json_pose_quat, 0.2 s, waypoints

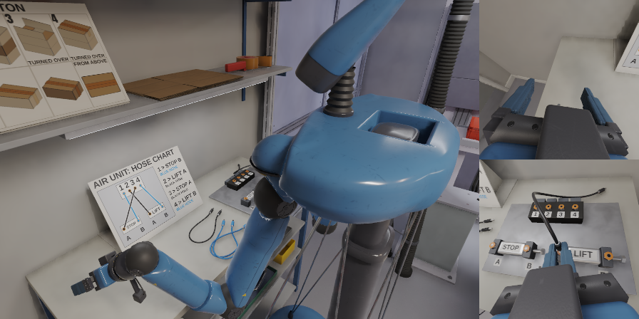R 429 -331 90, 73 23 -65, 30 -95 0, 11. L 434 555 160, 75 26 -62, 12 -96 -26, 94. Base. Camera -212 749 810, 54 -71 -45, -79 -61 0
{"right": {"position": [0.429, -0.331, 0.090], "rotation": [0.063, -0.897, -0.136, -0.416], "gripper": 0.011}, "left": {"position": [0.434, 0.555, 0.160], "rotation": [0.142, -0.899, 0.000, -0.415], "gripper": 0.094}, "base": [0.000, 0.000, 0.000]}

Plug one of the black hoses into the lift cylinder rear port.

{"right": {"position": [0.429, -0.330, 0.088], "gripper": 0.000}}
